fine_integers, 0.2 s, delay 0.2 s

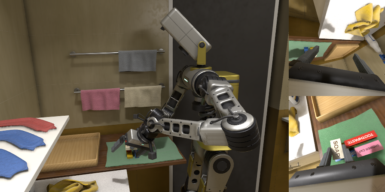R 397 11 69, 64 5 -76, 2 -100 -5, 33. L 409 239 154, 61 -38 -70, 79 41 46, 110. Base. Camera 332 1020 571, -1 -97 -23, -100 1 -3
39654,1105,6908,-28978,-3,-10597,3328,40889,23885,15351,13849,18968,732,11000,0,0,0

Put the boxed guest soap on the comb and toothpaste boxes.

39057,1478,5903,-28607,-2202,-10378,2740,40887,23874,15354,13850,18970,735,11000,1,0,0
